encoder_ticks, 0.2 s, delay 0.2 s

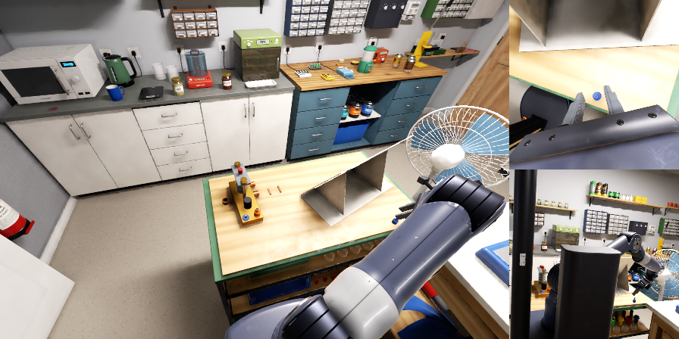R joints 71 71 41 28 77 67, 352 -543 78, 39 26 -88, 55 -83 0, 38. Torso joints 578. Base. Camera 21 130 759, 71 -19 -68, -25 -97 0
2859,2855,2516,2366,2928,2806,38,578,0,0,2048

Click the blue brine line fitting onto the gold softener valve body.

2859,2888,2517,2370,2899,2789,38,578,0,0,2048
